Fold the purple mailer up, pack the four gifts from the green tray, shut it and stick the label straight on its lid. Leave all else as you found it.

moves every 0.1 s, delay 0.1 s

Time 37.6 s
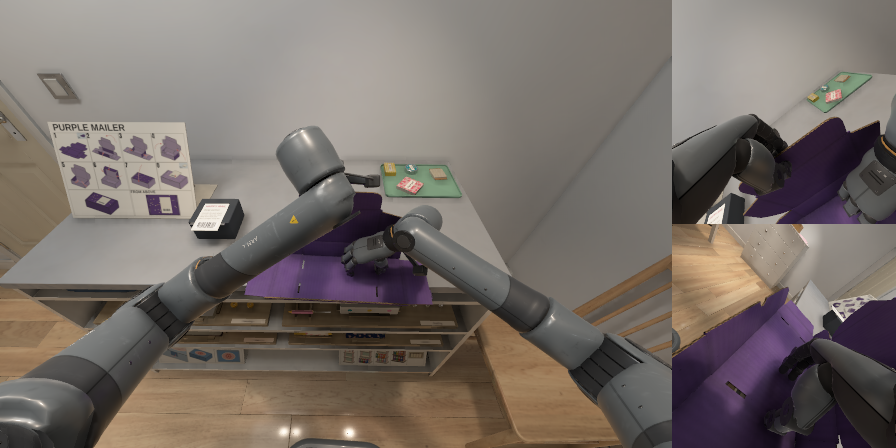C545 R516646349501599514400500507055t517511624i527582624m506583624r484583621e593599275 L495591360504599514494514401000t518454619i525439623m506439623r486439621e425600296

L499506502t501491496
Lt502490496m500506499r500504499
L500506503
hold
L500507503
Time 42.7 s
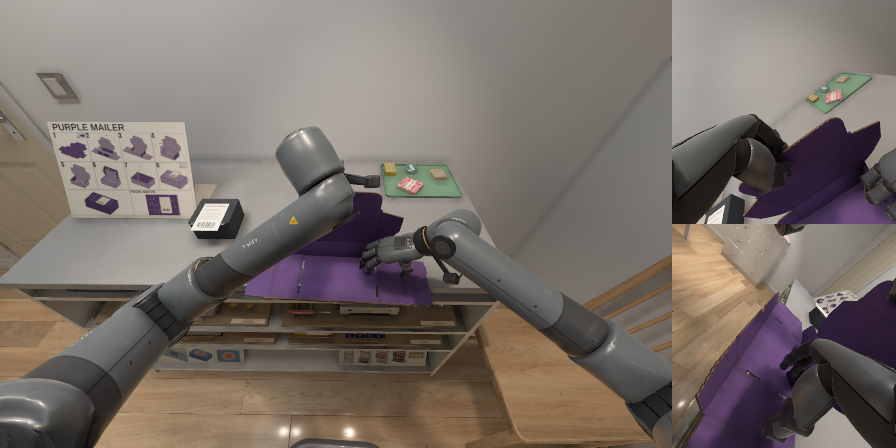C545 R528639344495599515402492518072t517502624i528590625m506591624r483591621e604597263 L495591360504599515493515401000t518454620i525440623m506440624r486440622e425600296

R495491509509497499500t501521499i499488500m500492500r500494500 Lr500504499
R495490510510497499500t501523497i499486499m500489499
R495490508510496499500t501515497i499488499m500489499r500495500
R495490508510496499500t499488500i500504500m500498500
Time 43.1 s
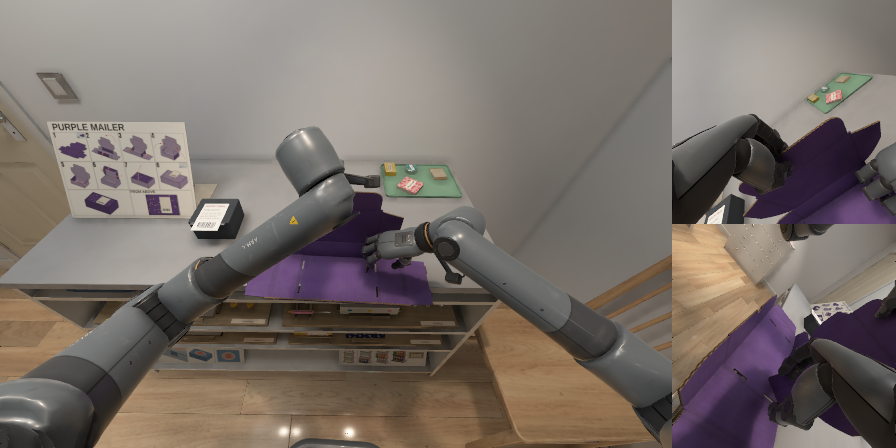C545 R527634347495596528401491512038t518525623i526577625m506583624r484584621e605596262 L495591360504599515493515401000t518454620i525440623m506440624r486440622e425600296

R495492508509497499500t499485502i500505501m500499501r500495500
R496497506507498500500m500501501
R498501504504498500500t500499500i500498500m500498500r500498500
R500505503502499500500t500503500m500499500r500496500
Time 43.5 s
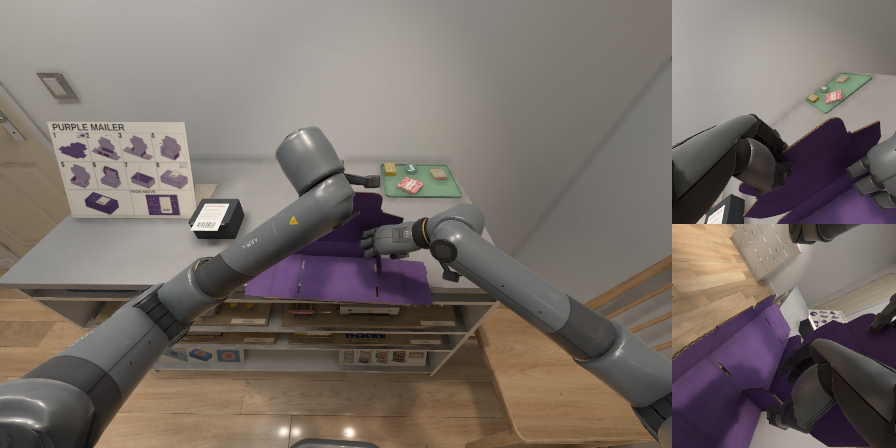C545 R525630350494591540401491506045t517516623i526578625m506578625r485579621e605596262 L495591360504599515493515401000t518454620i525440623m506441624r486441623e425600296

R501508502t500509499i500495499m500498499r500494500
R501510501t500503500i500497500m500496500r500495500
R501512501t500506500i500496500m500497500r500496500
R500516501t500499500i500499500m500499500
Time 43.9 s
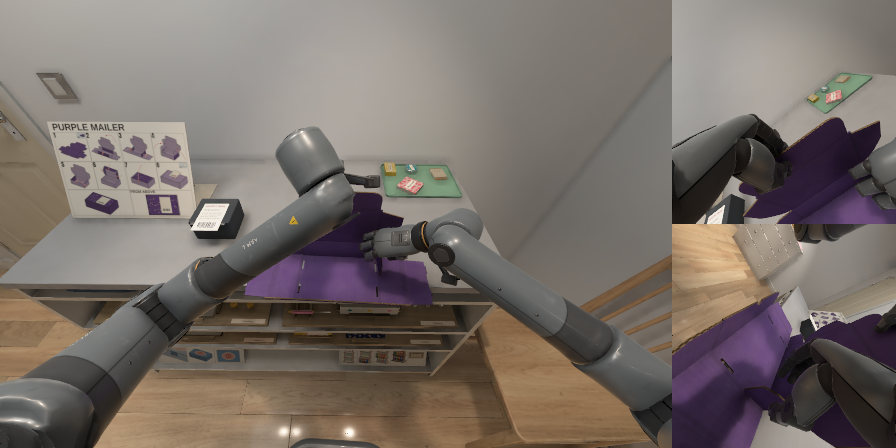C545 R525633350494591542401491505036t517522623i526573624m506576624r485574621e604597261 L495591360504599515493515401000t518454620i525440623m506441624r486441623e425600296

R500520501t500502500i500497500m500496500r500497500
R499521501t500503500m500499500
R498519501t501510498i500494499m500497499r500496500
R497513500500502500500t500502500i500497500m500497500r500496500
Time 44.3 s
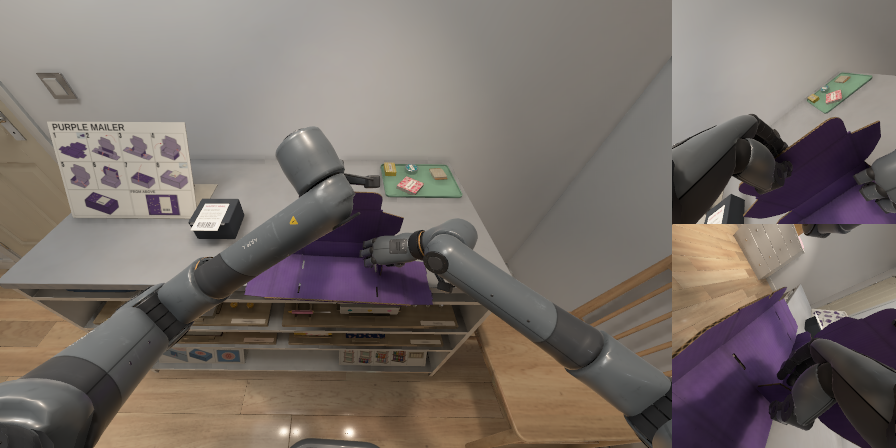C545 R525641351494591542401491505031t517524623i526571625m506572624r485571621e603599260 L495591360504599515493515401000t518454620i525440623m506441624r486441623e425600296

R496508501500503500500t500502501i500496501m500496501r500495500 Lt503484492i500507498m500509496r500503499
R495504501500504500500i500497501m500497501r500496500
R495504501500504500500t500502500i500495500m500495500r500495500
R496503501500503500500t500504500i499493500m500495500r501494500
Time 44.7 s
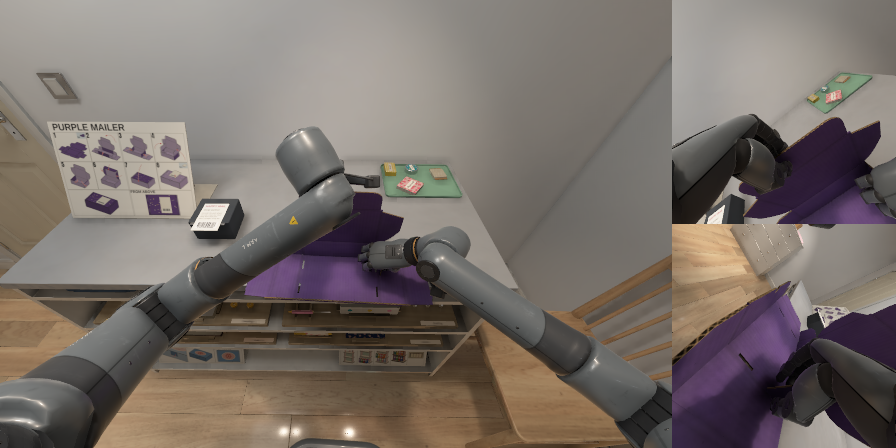C545 R524645351495591542401491509022t517528624i525566625m506569625r486566621e601602260 L495591360504599515493515401000t518454620i525440624m506440624r486440623e425600296

R498503501500503500500t500504500i499494500m500495500r501494500
R499502501t500504500i499494500m500495500r501494500
R498501501500502500500t500504500i499493500m500495500r501494500
R499501501t500504500i499493500m500495500r501494500
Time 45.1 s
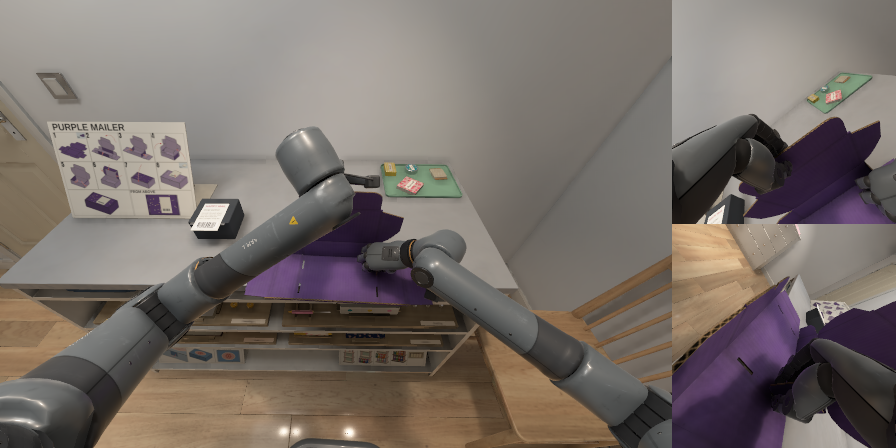C545 R522645351497591542401490513012t517532624i525559625m506563625r486559621e600604259 L495591360504599515493515401000t518454620i525440624m506440624r486440623e425600296

R499501500500502500500t500505500m500495500r500495500
Rt500505500m500495500
R500501501t500501500i500498499m500495500
Rt500502499i500497499r500498499
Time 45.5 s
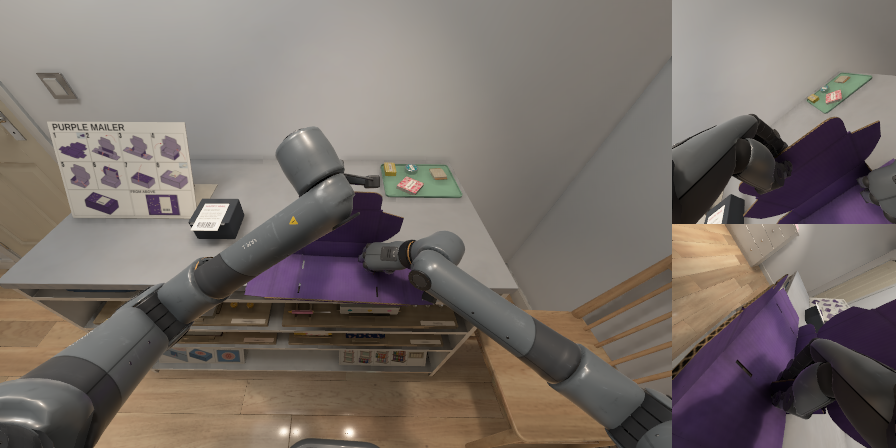C545 R522645351498591542402490516002t517536624i524553626m506556625r487553622e599605258 L495591360504599515493515401000t518454620i525440624m506440624r486440623e425600296

Rt501512496i499491497m500498498r500497499
Rt502522491i499486494m500496497r500496498
Rt503528488i499482492m500495496r500495498
R500501501
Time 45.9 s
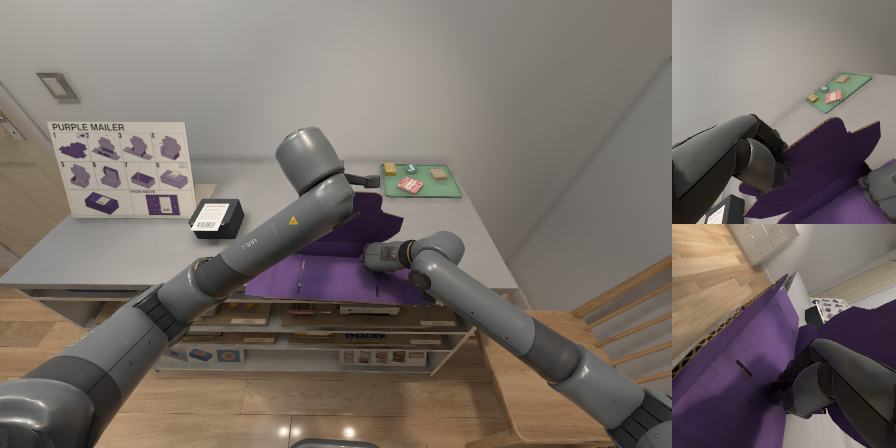C545 R522645351498591542402490516000t517537623i524552625m506553624r487552621e599605258 L495591360504599515493515401000t518454620i525440624m506440624r486440623e425600296

Rt504526489
Rm500496498
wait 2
R500503501
R500506501
R500509501
R501512501
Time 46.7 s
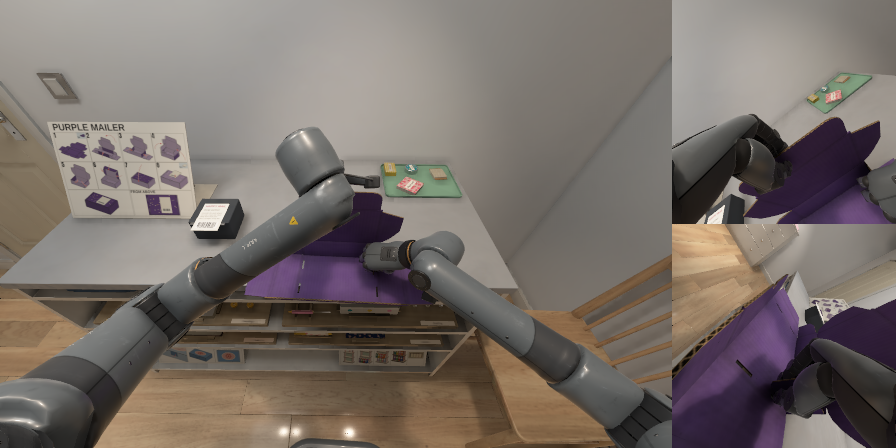C545 R522646351498590543402490516000t517538623i524551625m506553623r487552621e599605259 L495591360504599515493515401000t518454620i525440624m506440624r486440623e425600296

R501514501
R501517501
hold
R501518502 L500507504
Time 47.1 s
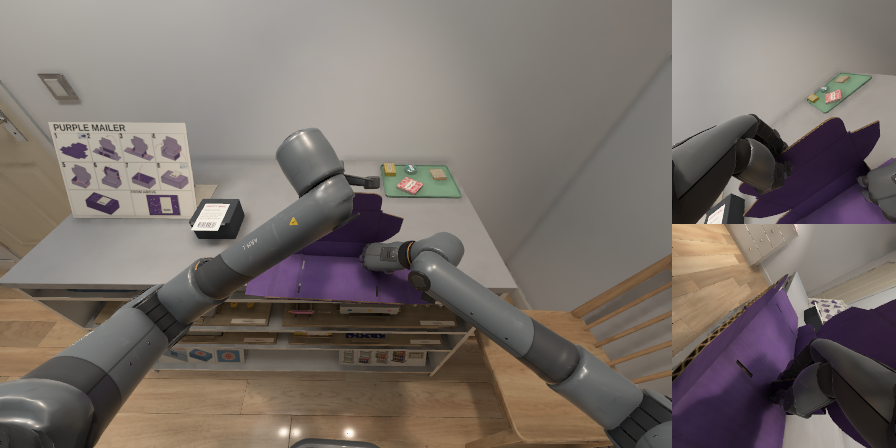C545 R522646352497590544402489516000t517538623i524551625m506552623r487551621e599605259 L495591360504599515493515401000t518454620i525440624m506440624r486440623e425600296

hold
hold
L500503505499500500500t502492496i500504499m500505498r500501500
R502520501 Lt500499500i500501500m500501500r500501500
Lt500501500i500499500m500499500r500499500
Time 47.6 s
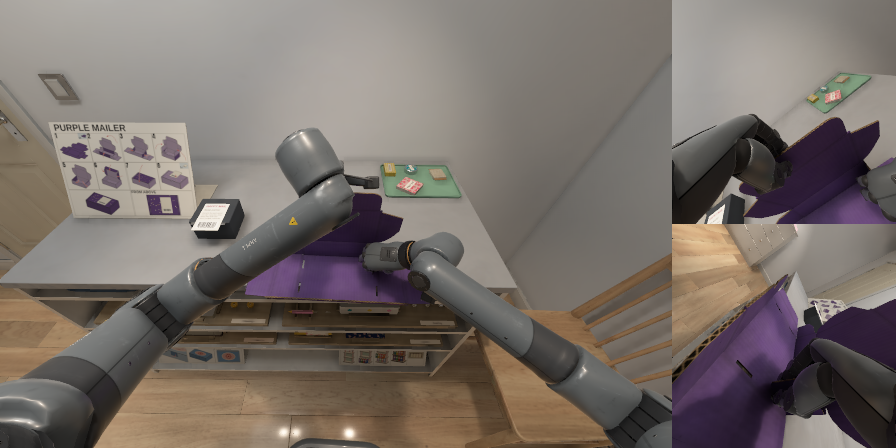C545 R522646352497590544402489516000t517537624i524550625m506552623r487551621e599605259 L495591360504599515493515401000t518455620i525440624m506440624r486440623e425600297

L500503504t500501500i500498500m500498500r500498500
Lt500502500i500498500m500498500r500497500
Lt500503500i500497500m500498500r500497500
Li500497500m500497500
L500502504500500500500m500498499
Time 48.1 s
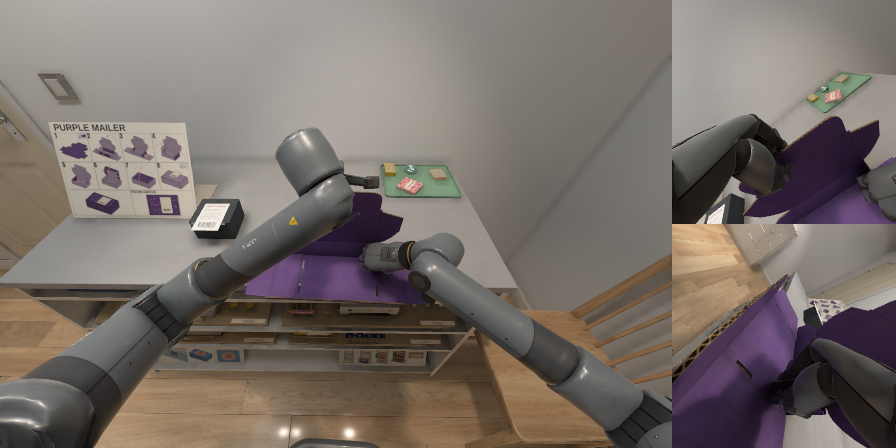C545 R522646352497590544402489516000t517537624i524550625m506552623r487551621e599605259 L495591360504599514493515401005t518458620i525436624m506436625r486437623e425600296

hold
Lr500500499
Li500501500
Lm500501500
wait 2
L500498504499499500500t499512502i501493500m500494500r499491499
L500489504t499520503i501485500m500487500r499488499
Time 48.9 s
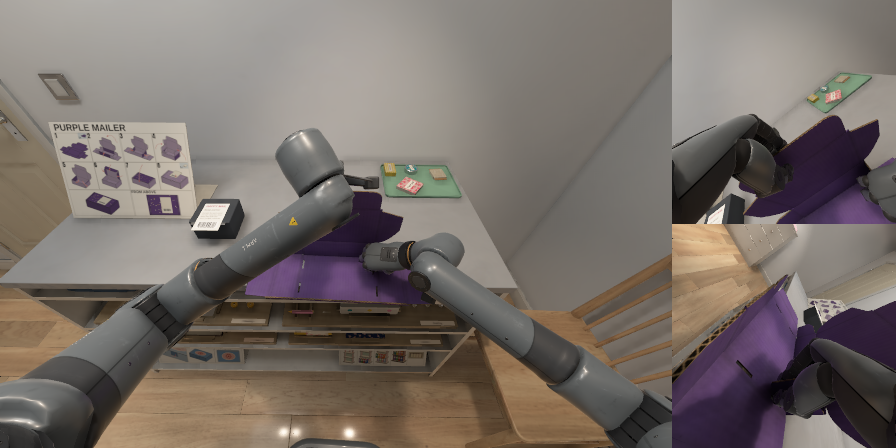C545 R522646352497590544402489516000t517537624i524550625m506552623r487551621e599605259 L495591360504599515493515401007t518459620i525435624m506435624r486435622e425600296

L499483505499500500500t499525503i502481500m500486500r499484499
L496481506499502500500t499524502i502482500m500482500r499488500
L487491509498506500500t500522501i502484501m500482500r499486500
L474509515498512499500i501491500m500488500r499488500
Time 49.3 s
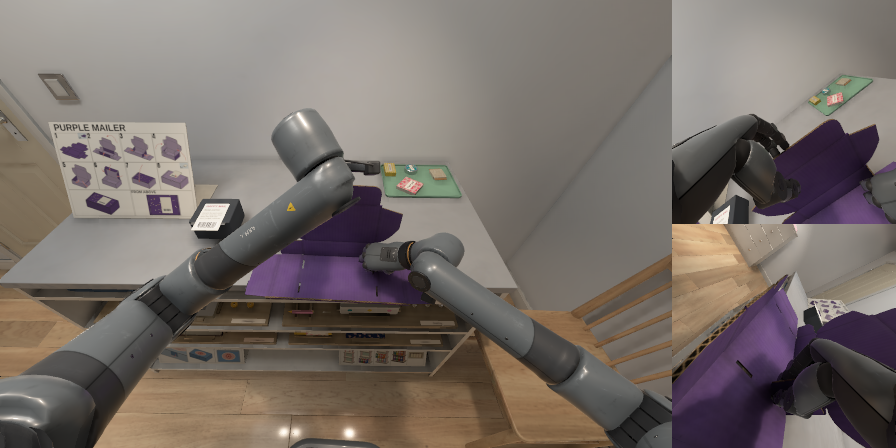C545 R522646352497590544402489516000t517537624i524550625m506552623r487551621e599605259 L494585360505599514493514401051t517484624i527415625m506418624r484419621e426597299

L465523518497516498500i500498500m500495500
L461528518497518498500
L461528516497518498500m500501500
L461529515497517498500
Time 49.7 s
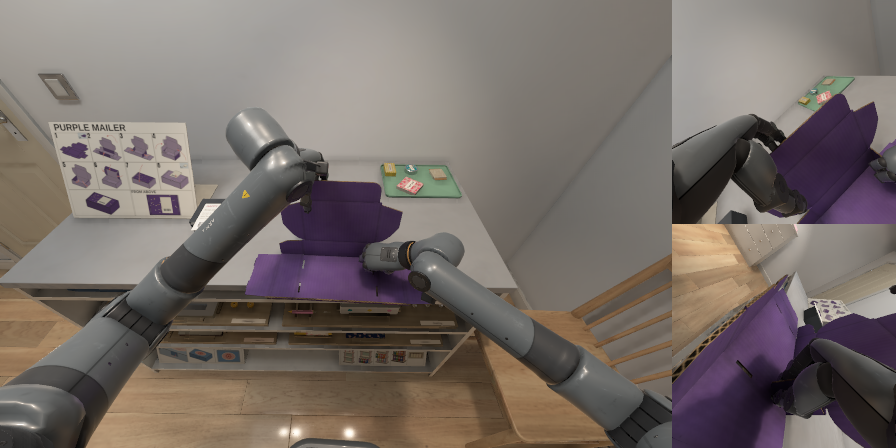C545 R522646352497590544402489516000t517537624i524550625m506552623r487551621e599605259 L481591365509599509472511405075t517498624i528407625m506407625r483408621e415601292

L461529514497517498500
L461530512497517499500
L462532510497517499500
L465533509497517498500
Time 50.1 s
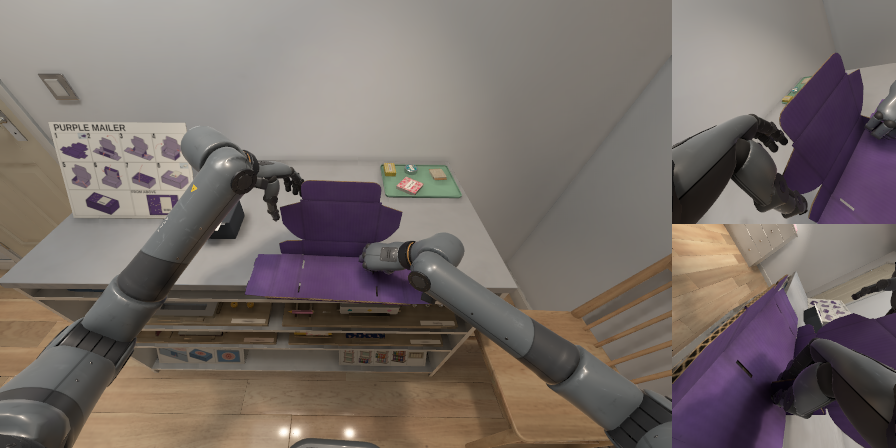C545 R522646352497590544402489516000t517537624i524550625m506552623r487551621e599605259 L465602369513599502448508415075t517499624i528408625m506407625r483407621e405602283

L467535508497518498500
L469536507497518498500
L472538505497517498500
L476539503497517499500
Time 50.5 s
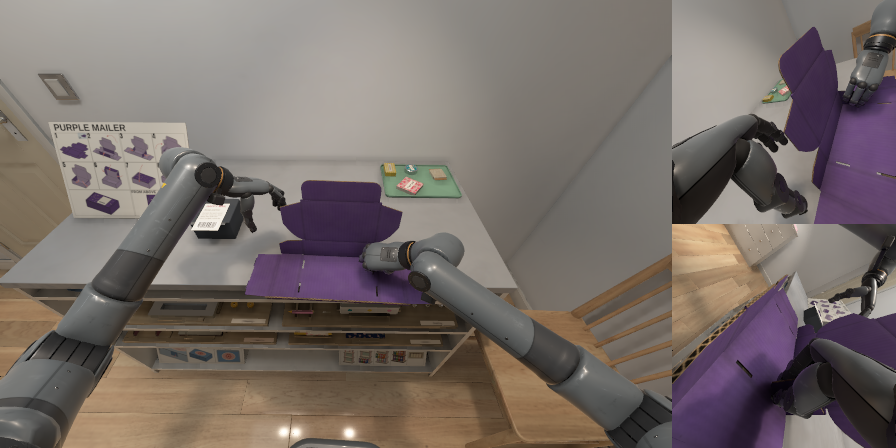C545 R522646352497590544402489516000t517537624i524550625m506552623r487551621e599605259 L450616371515599495428507431075t517499624i528408625m506407625r483407621e400601279

L480542501496518499500
L484544500496518499500
L489535501498513499500
L495518502499506499500
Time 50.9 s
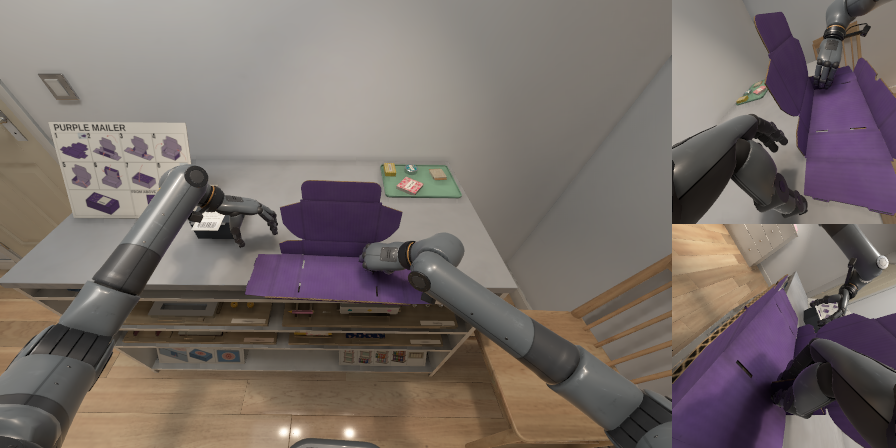C545 R522646352497590544402489516000t517537624i524550625m506552623r487551621e599605259 L441633370515598486412507452075t517499624i528408625m506407625r483407621e401600281

hold
hold
hold
hold
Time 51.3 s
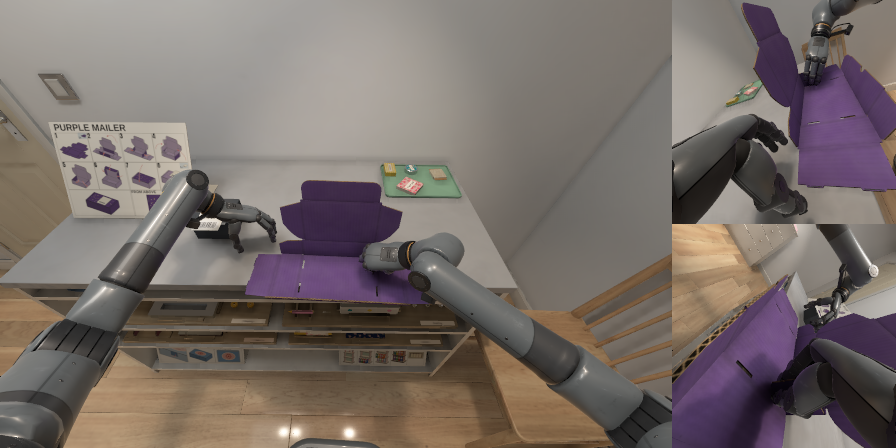C545 R522646352497590544402489516000t517537624i524550625m506552623r487551621e599605259 L440637369515598485410507457075t517499624i528408625m506407625r483407621e402600282

hold
L501503505
hold
hold
hold
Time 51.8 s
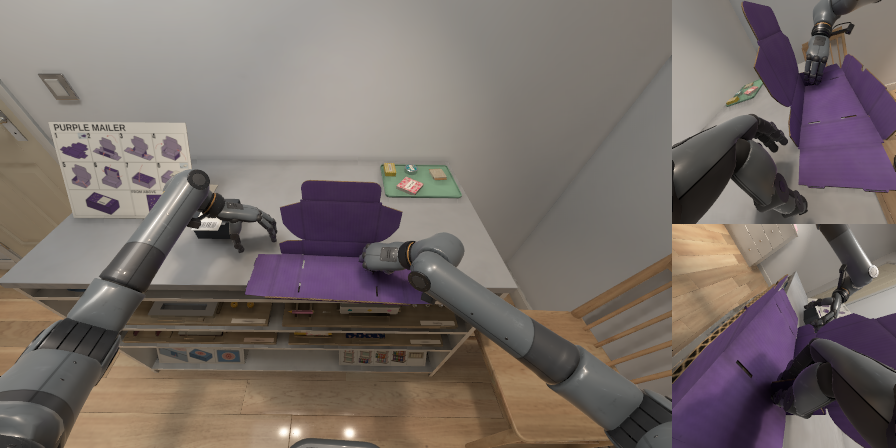C545 R522646352497590544402489516000t517537624i524550625m506552623r487551621e599605259 L440637370515598485410507457075t517499624i528408625m506407625r483407621e402600283

L507511512500500501500
L515518518
L521515510501500500500
L521508494502500499500
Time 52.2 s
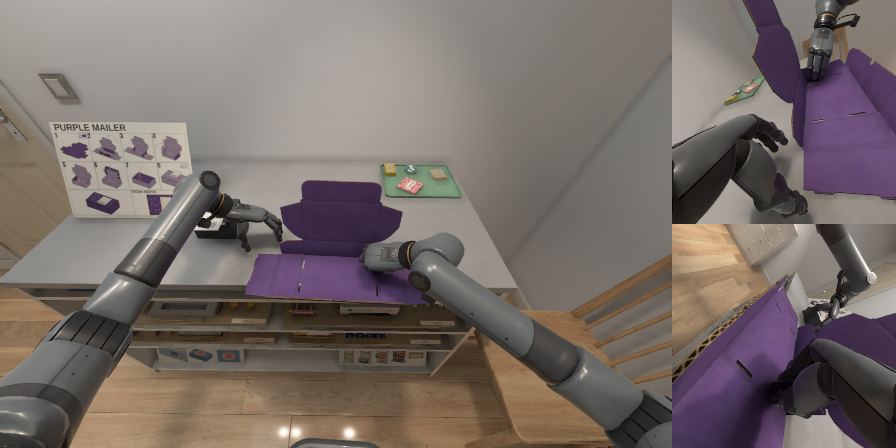C545 R522646352497590544402489516000t517537624i524550625m506552623r487551621e599605259 L444641373515598485410507457075t517499624i528408625m506407625r483407621e405600286

L509505480504499497500
L497504472507499495500
L497503470509501496500
L505501470510504498500
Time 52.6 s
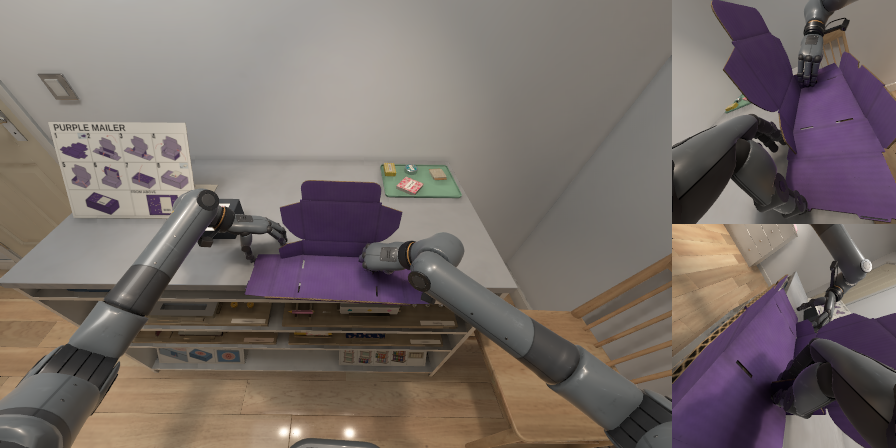C545 R522646352497590544402489516000t517537624i524550625m506552623r487551621e599605259 L447642364519598494411514457075t517499624i528407625m506407625r483407621e402606275

L517500475508506501500
L525500479505507505500
L529501483504508507500
L529502485504510508500
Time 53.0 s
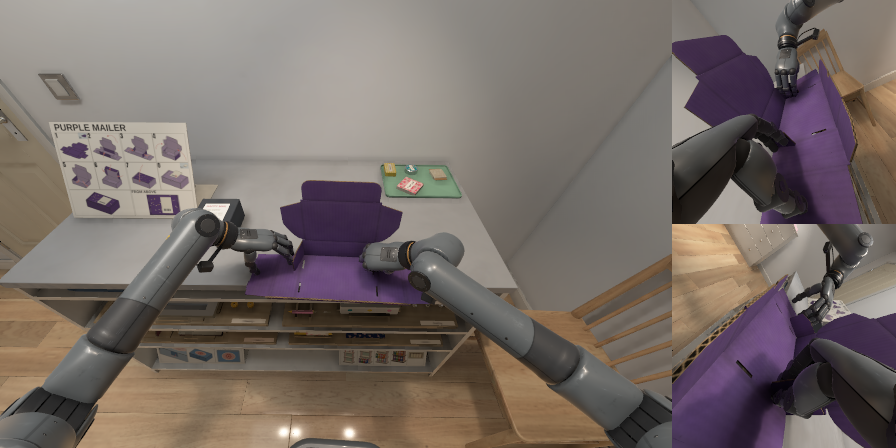C545 R522646352497590544402489516000t517537624i524550625m506552623r487551621e599605259 L453641354516599503408516465074t517499624i528408625m506407625r483407621e399610263

L528503491504512510500
L525503499505512511500
L522503508505512509500m500499500
L518502515504511506500
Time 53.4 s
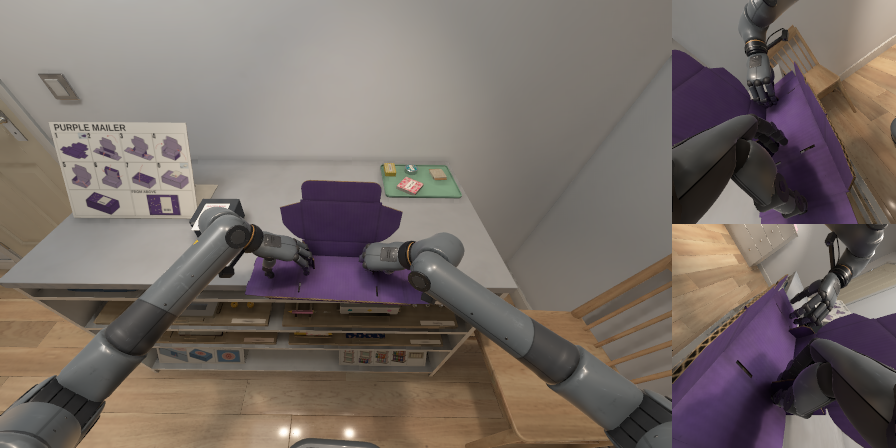C545 R522646352497590544402489516000t517537624i524550625m506552623r487551621e599605259 L466642349501600510401503484074t517499624i528408625m506408625r483408621e400609266

L514503518503508503500
L510503517501506500500
L506502512
L500501505500501499500
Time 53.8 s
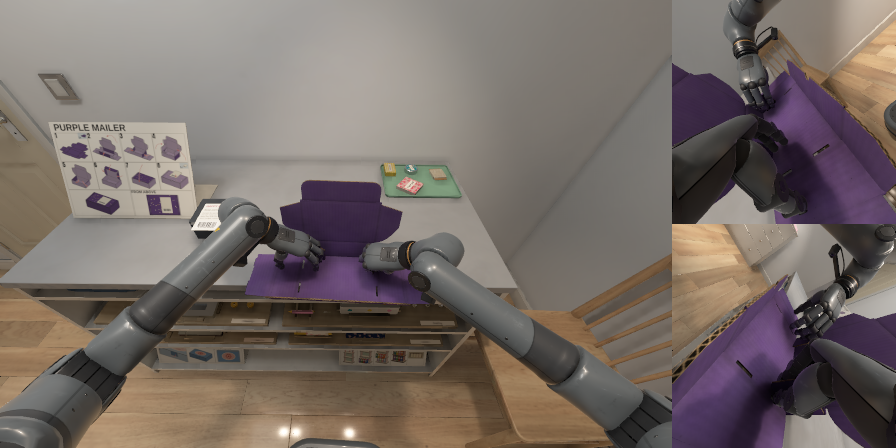C545 R522646352497590544402489516000t517537624i524550625m506552623r487551621e599605259 L471642354499599513400500495074t517499624i528408625m506407625r483408621e404608274

L488497493499499496500
L475491483497497491500
L466484483496495486500e482503466
L465479486496494484500e485503466
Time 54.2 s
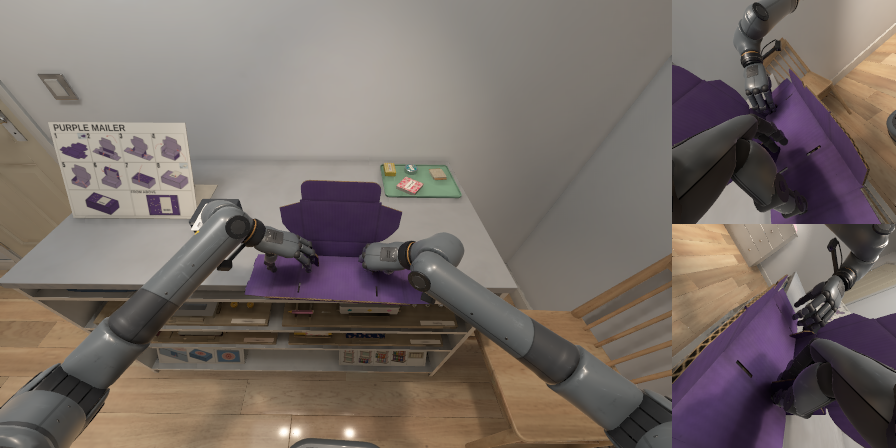C545 R522646352497590544402489516000t517537624i524550625m506552623r487551621e599605259 L464639349508599512401509493074t517499624i528408625m506407625r483407621e400608269

L476478483497494483500
L490480477498494483500
L502484472499494482500
L510487468500494482500
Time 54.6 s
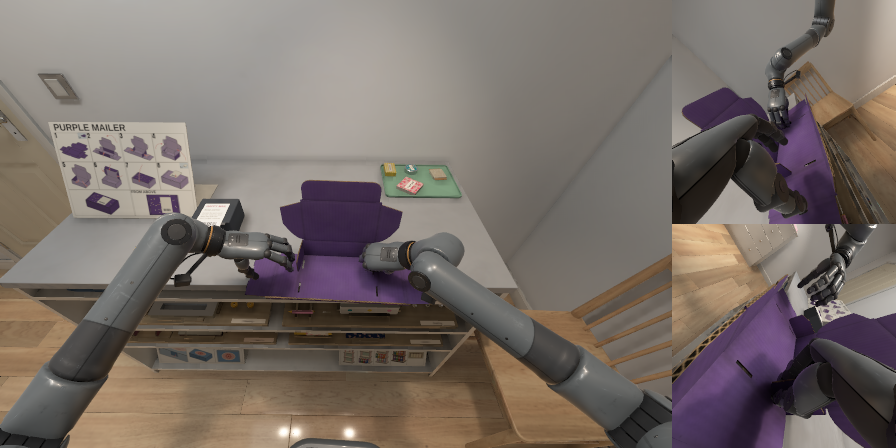C545 R522646352497590544402489516000t517537624i524550625m506552623r487551621e599605259 L457630341528595511406530485074t517499624i528408625m506407625r483407621e395610253

L513490468500494483500
L513495471500495484500
L512512481500497488500
L511529492500498494500
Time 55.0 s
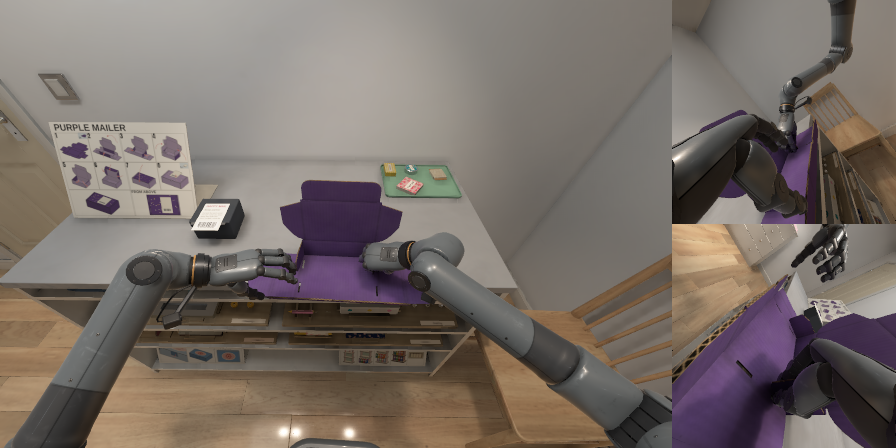C545 R522646352497590544402489516000t517537624i524550625m506552623r487551621e599605259 L463625325552584516419554478074t517499624i528408625m506407625r483407621e400614233

L508535505499499497500
L504529516499500499500
L502513526
L501499531
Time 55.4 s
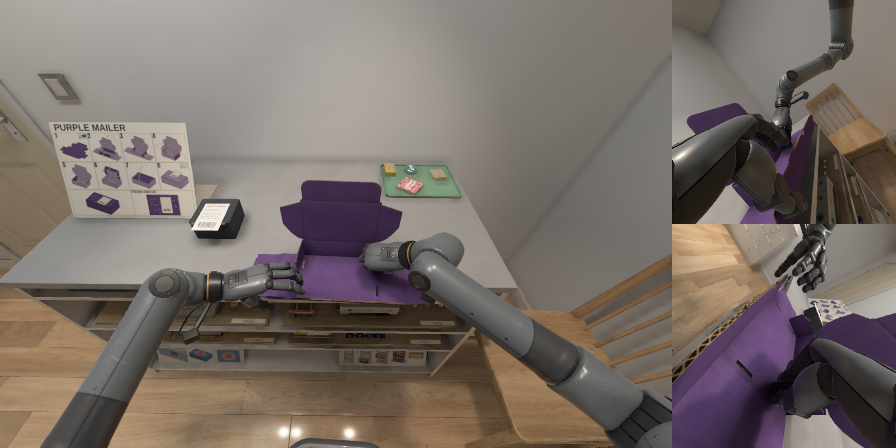C545 R522646352497590544402489516000t516537624i524550625m506552623r487551621e599605259 L466637327555582516421557477074t517499624i528408625m506407625r483407621e404617230

L506491531
L512488529t499500500
L520489524500502498500
L526492517501505496500
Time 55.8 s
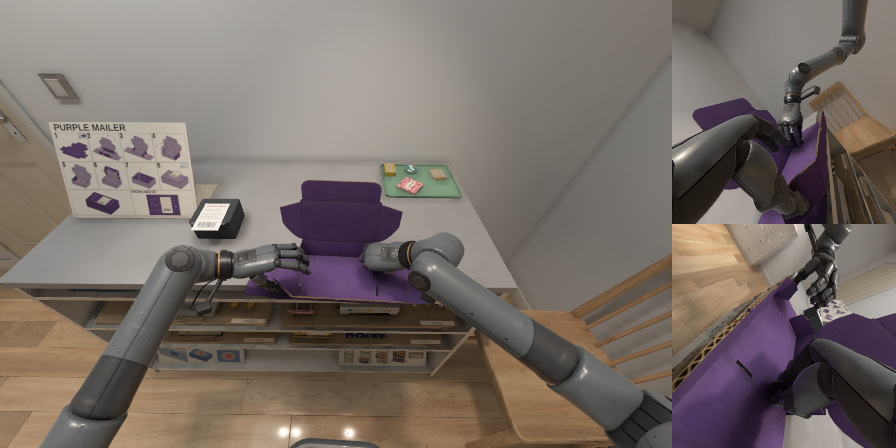C545 R522646352497590544402489516000t517537624i524550625m506552623r487551621e599605259 L469632339555582516421557477076t518500624i528408625m506407625r483407621e405618242

L529496507502509494500
L529500498502512492500t499498500
L525504491501513492500
L521507487500512493500
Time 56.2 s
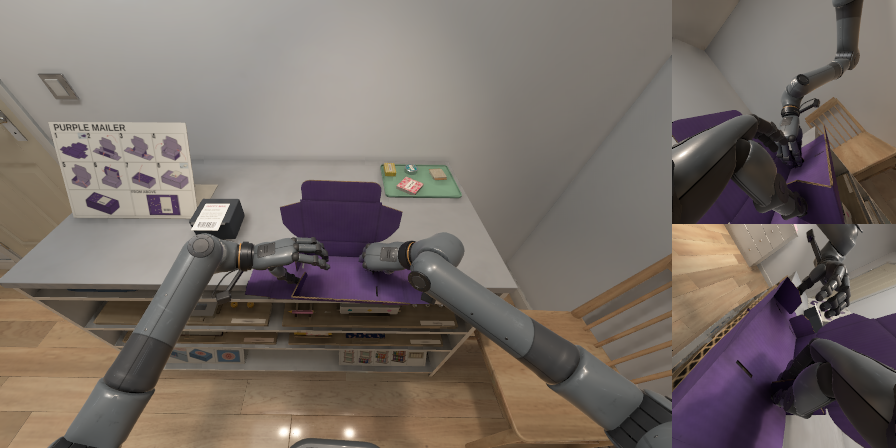C545 R522646352497590544402489516000t517537624i524550625m506552623r487551621e599605259 L481630339565576509425565490076t516500624i528408625m506407625r483407621e409620251

L515508488500509495500
L509507490500506496500t501498500
L504505495499504498500
L500501502499501499500
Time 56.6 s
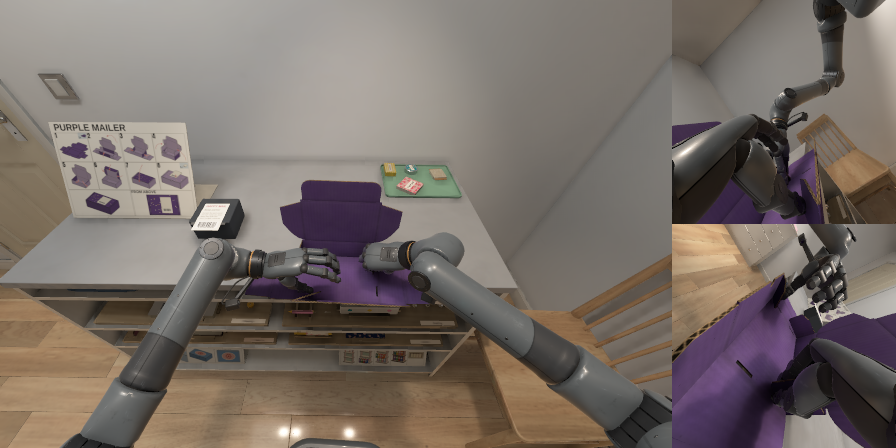C545 R522646352497590544402489516000t517537624i524550625m506552623r487551621e599605259 L487632333570571502429570499074t516498624i528408625m506407625r483407621e413621251

L490491513499497499500t502500500
L480480521499494499500
L471474522500492498500
L466476517500491497500t500501500
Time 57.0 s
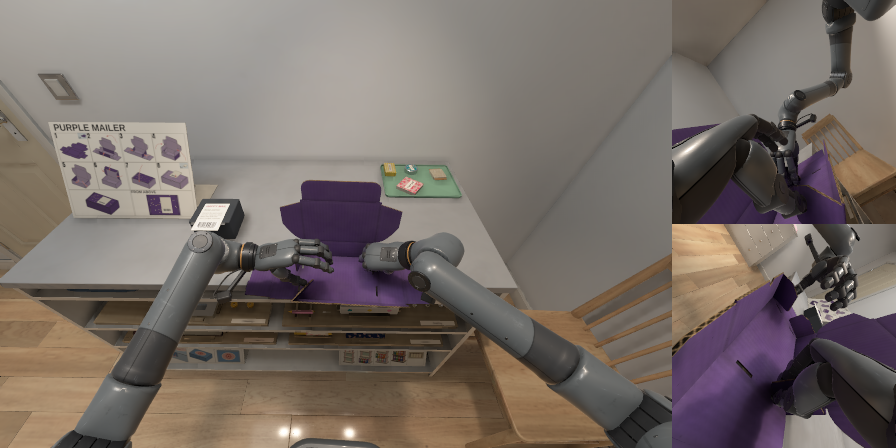C545 R522646352497590544402489516000t517537624i524550625m506552623r487551621e599605259 L482626337571570505430571495074t517498624i528408625m506407625r483407621e411620252

L463490508501492496500
L461505500502494495500
L461521494503497495500
L461533491504498495500
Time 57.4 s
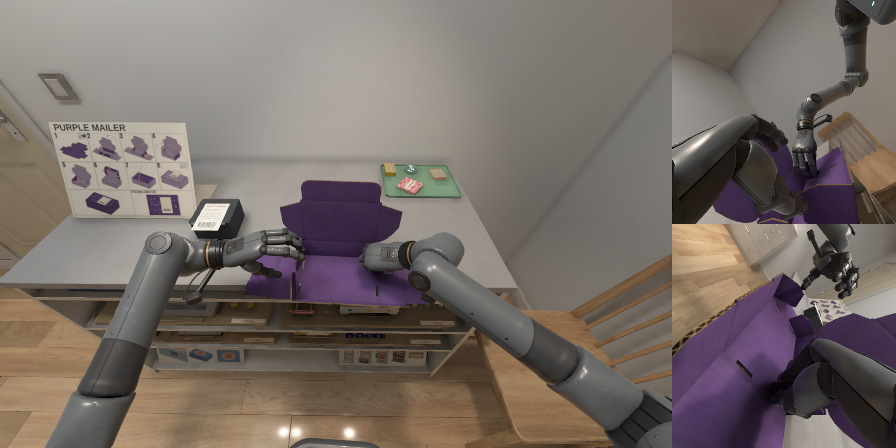C545 R522646352497590544402489516000t516537624i524550625m506552623r487551621e599605259 L466622339574565515436576490075t517499624i528408625m506407625r483407621e408619247

L461539489505499495500
L461539489505499495500
L462538489505499496500
L462539489504500496500
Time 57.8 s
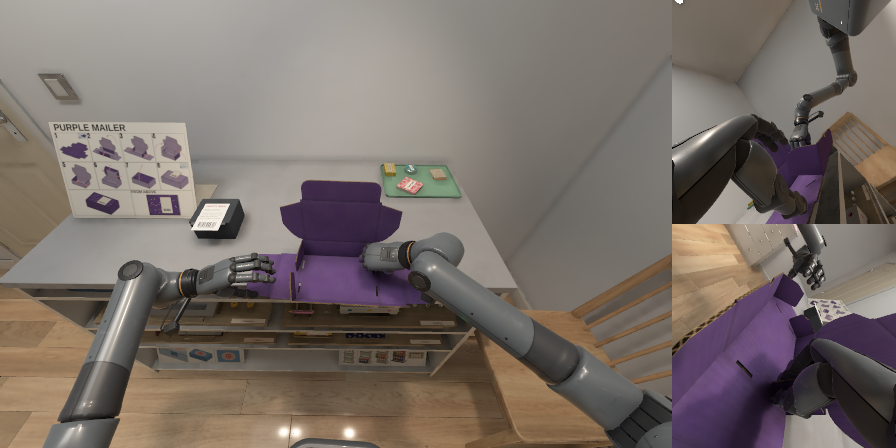C545 R522646352497590544402489516000t516537624i524550625m506552623r487551621e599605259 L449637333579558521442581495075t517499624i528408625m506407625r483407621e409620240

L461539489504500495500
L461539489504499495500
L461539488504499496500
L464536489504500497500
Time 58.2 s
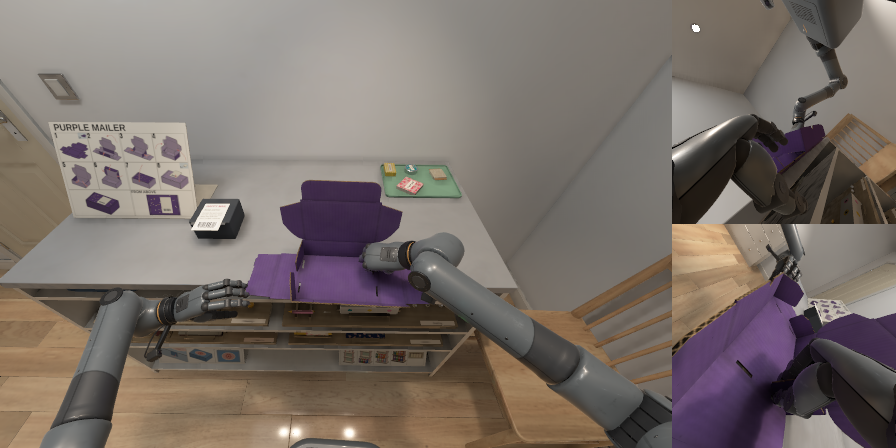C545 R522646352497590544402489516000t516537624i524550625m506552623r487551621e599605259 L432652327583550527448586501075t517499624i528408625m506407625r483407621e408620241

L478523495502500498500
L493509501
hold
hold
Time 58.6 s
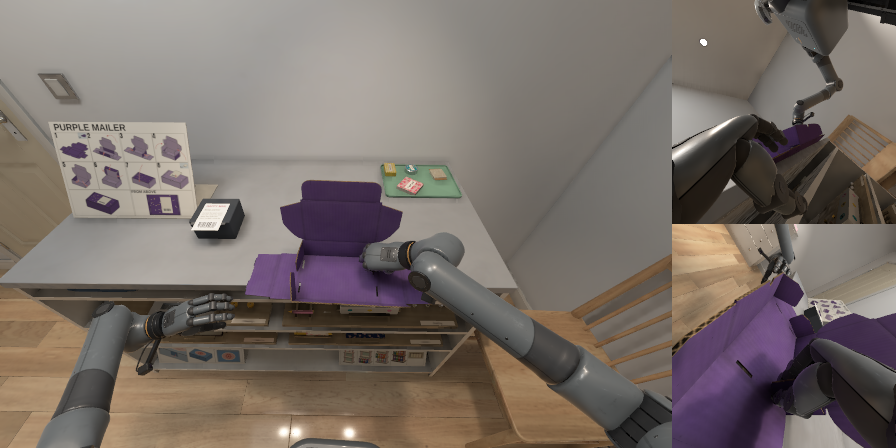C545 R522646352497590544402489516000t516537624i524550625m506552623r487551621e599605259 L424660324584546529451587504075t517499624i528408625m506407625r483407621e407619247

hold
hold
L504520509
L509535516500501500500
L518530517
